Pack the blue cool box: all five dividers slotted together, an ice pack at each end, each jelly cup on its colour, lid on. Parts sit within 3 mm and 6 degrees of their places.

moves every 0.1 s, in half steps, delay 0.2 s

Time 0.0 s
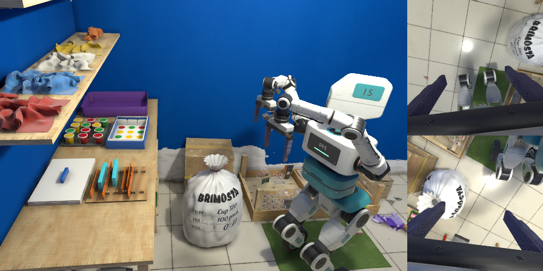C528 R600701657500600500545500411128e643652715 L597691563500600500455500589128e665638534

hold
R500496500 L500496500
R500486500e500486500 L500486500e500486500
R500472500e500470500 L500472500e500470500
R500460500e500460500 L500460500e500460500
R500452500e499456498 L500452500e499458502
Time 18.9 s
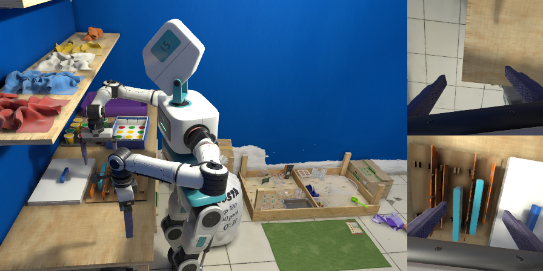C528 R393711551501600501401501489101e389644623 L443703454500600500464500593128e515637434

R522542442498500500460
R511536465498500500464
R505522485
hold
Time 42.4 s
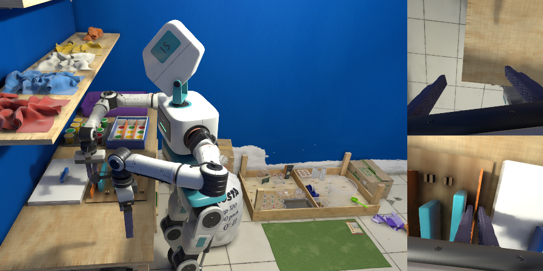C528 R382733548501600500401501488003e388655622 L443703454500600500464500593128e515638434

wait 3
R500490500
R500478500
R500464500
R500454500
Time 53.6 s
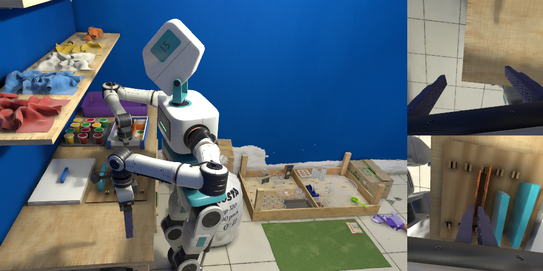C528 R420722561500600500401500488010e389646629 L443703454500600500464500593128e515637434

R500540500
R498538500e499512496
R498532498e499508496
R500520500e500508498
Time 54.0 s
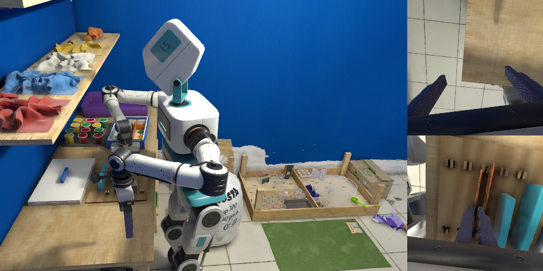C528 R420731561501600500401501488010e389650628 L443703454500600500464500593128e515637434

Re500504500
hold
R500498500500500500490
hold
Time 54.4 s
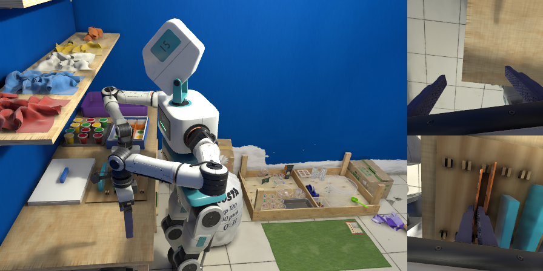C528 R420733561501600500401501488010e388651628 L443703454500600500464500593128e515637434

hold
hold
hold
hold
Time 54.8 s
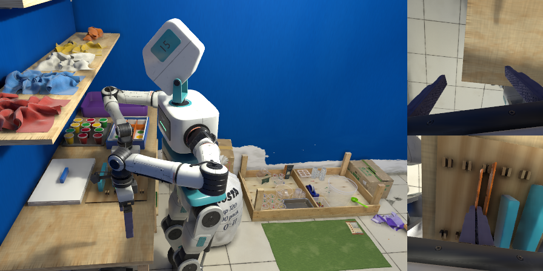C528 R420733561501600500401501488002e388651628 L443703454500600500464500593128e515637434

R498490500
R498478500
R500464500
R500454500
R500444500
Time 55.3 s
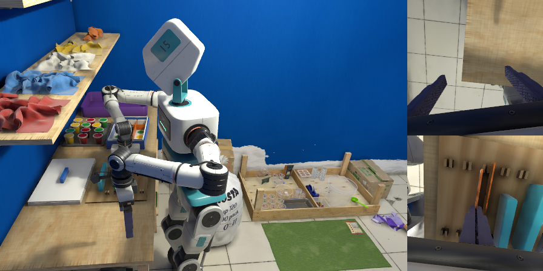C528 R420729561501600500401501488002e389649629 L443703454500600500464500593128e515637434

R498438502500502500500
R482440520500510500500
R464450539500518500500
R445470557500528500500
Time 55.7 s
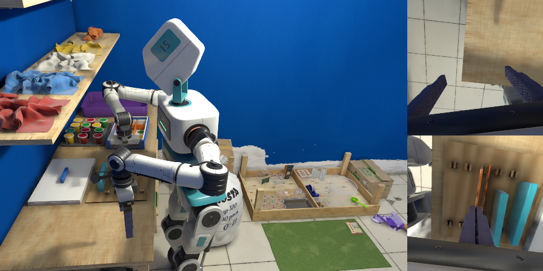C528 R418716563500600500400500491002e390642632 L443703454500600500464500593128e515637434

R434490570502534500500
R432500579502534500500
R436502582500534502500
R441500585500536502500
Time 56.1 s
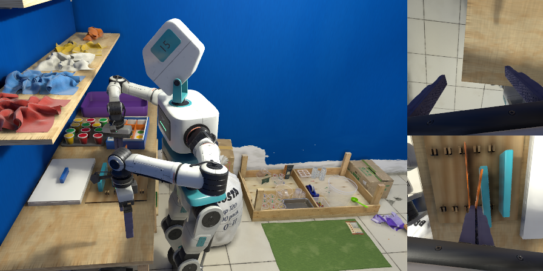C528 R405712578501600500401501514002e395643652 L443703454500600500464500593128e515637434

R446500586502536500500
R450500589502534500500
R458500594502534502500
R465500598500536502500
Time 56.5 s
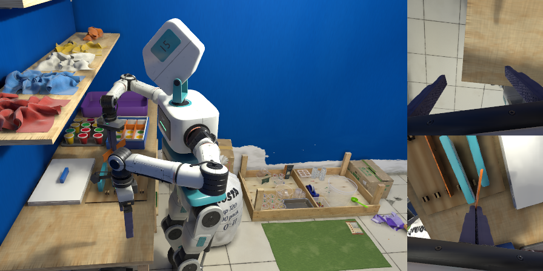C528 R393712597501600499408501540002e406646671 L443703454500600500464500593128e515637434

R471500601500536502500
R480500601502534500500
R486500602502534500500
R492500602502534500500
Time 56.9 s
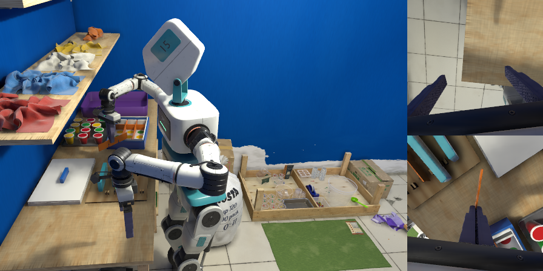C528 R387712619500600499423501563002e422649686 L443703454500600500464500593128e515637434

R499500603502534500500
R504500602502536500500e581520533
R511500602502536502500e580524527
R513500602502534502500e577524522
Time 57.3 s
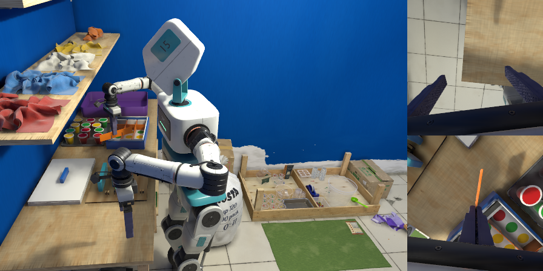C528 R387712641500600499442501582002e439653695 L443703454500600500464500593128e515637434

R513500602500534500500e569520515
R513500602500536498500e562516511
R515500603502536500500e559514507
R513500602502534502500e554514504
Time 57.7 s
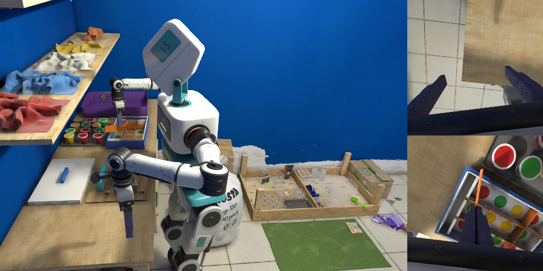C528 R390712664500600499466501594002e455658699 L443703454500600500464500593128e515637434

R514504597502532500500
R508518572502526500500
R505530540502518500500
R502522516
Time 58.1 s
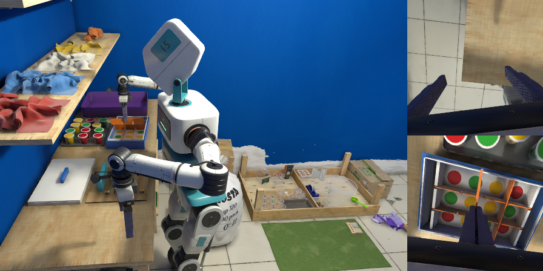C528 R393714684500600499489501599002e465660699 L443703454500600500464500593128e515637434

hold
R500500500
R500500500500502500500
hold
